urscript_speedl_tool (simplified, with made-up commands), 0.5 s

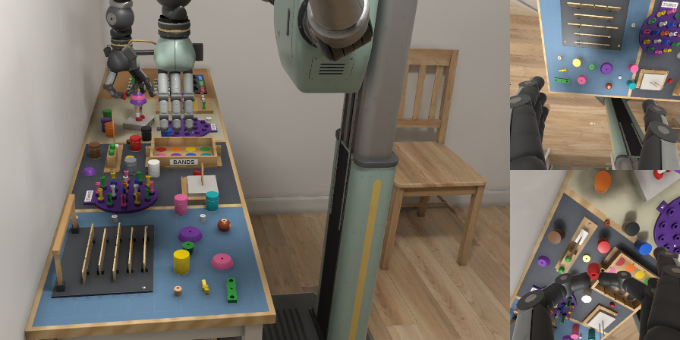R -358 546 1550, 0 100 1, 68 -1 73, 9, tips 0 -15 129, 23 82 143, 0 12 130, -23 81 143. L -139 384 1030, 0 100 0, -15 0 99, 126, tips 0 76 145, 23 -74 147, 0 -74 147, -23 -74 147. Base. Camera 723, 2 44 90, 100 -5 0

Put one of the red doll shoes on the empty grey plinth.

right: speedl(in_tool([-0.287, -0.003, 0.030, 0.05, 0.01, -0.11]), a=5)
right: rq_move(255)
right: set_thumb([0.000, -0.002, 0.001])
right: set_index([0.000, 0.015, -0.007])
right: set_middle([0.000, 0.002, 0.001])
right: set_ring([0.000, 0.015, -0.007])
left: speedl(in_tool([0.000, -0.001, 0.000, 0.00, 0.00, 0.00]), a=5)
left: rq_move(0)
left: set_thumb([0.000, 0.000, 0.000])
left: set_index([0.000, 0.000, 0.000])
left: set_middle([0.000, 0.000, 0.000])
left: set_ring([0.000, 0.000, 0.000])
set_base([0.000, 0.000, 0.000])
